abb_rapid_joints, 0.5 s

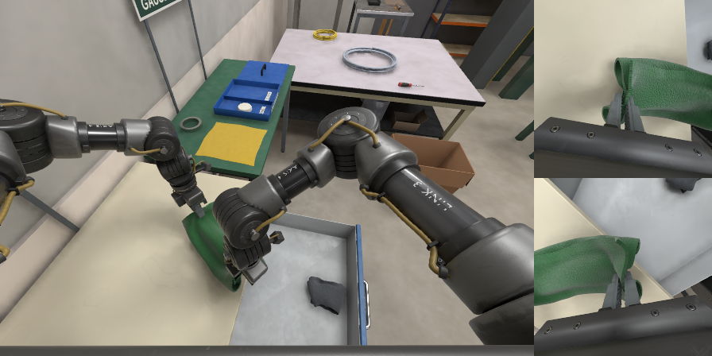R joints 83 -13 -111 111 -71 -23 80, 327 64 934, 11 12 -99, -72 -67 -16, 7. L joints 88 30 -113 95 -64 4 -73, 498 219 935, -11 -10 -99, -73 -66 15, 8. Torso joints 857. Base. Head 0 50. Camera 129 1 1548, 64 0 -77, 0 -100 0
T_ROB_R: MoveAbsJ [82.8,-12.7,-111.4,111.2,-71.5,-22.8,79.5], vmax, fine, tool0;
T_ROB_R: g_MoveTo 7.3;
T_ROB_L: MoveAbsJ [87.5,30.2,-112.9,95.1,-63.5,4.2,-73.3], vmax, fine, tool0;
T_ROB_L: g_MoveTo 7.7;
Set_torso [857.0];
Set_base [0.0,0.0,0.0];
Set_head [-0.1,50.0];

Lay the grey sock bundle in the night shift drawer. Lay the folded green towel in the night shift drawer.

T_ROB_R: MoveAbsJ [82.0,-14.1,-115.6,122.1,-73.3,-27.1,118.7], vmax, fine, tool0;
T_ROB_R: g_MoveTo 4.4;
T_ROB_L: MoveAbsJ [87.2,8.0,-114.9,84.2,-64.4,8.6,-89.6], vmax, fine, tool0;
T_ROB_L: g_MoveTo 4.8;
